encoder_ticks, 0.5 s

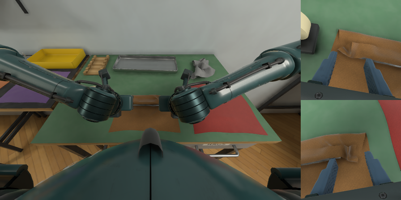R joints 100 29 -106 140 50 -93 115, 376 -83 887, 64 -1 -76, 0 -100 1, 48. L joints 105 35 -112 143 48 -87 113, 381 113 884, 64 1 -76, 0 -100 -1, 48. Torso joints 301. Base. Head 0 50. Camera 106 0 1224, 64 0 -77, 0 -100 0
3185,2372,840,3646,2617,993,3356,48,3239,2444,773,3675,2599,1059,3339,48,301,0,0,2048,2049,2616

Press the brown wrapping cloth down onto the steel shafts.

3230,2441,949,3582,2919,1052,3196,55,3298,2511,872,3609,2921,1117,3159,55,302,0,0,2048,2050,2616
